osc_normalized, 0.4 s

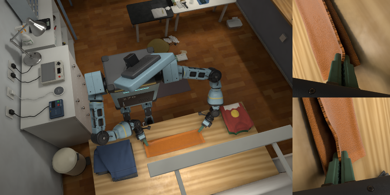R 356 12 815, 69 28 -67, 70 0 72, 3. L 350 466 812, 41 -57 -72, -45 56 -70, 3. Base. Camera 704 -69 2414, -43 10 -90, 23 97 -1

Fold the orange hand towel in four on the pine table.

[0.026, 0.006, 0.139, 0.018, 0.120, 0.022, 1.00, 0.053, 0.002, 0.133, 0.010, -0.025, -0.137, 0.99, 0.000, 0.000, 0.000]
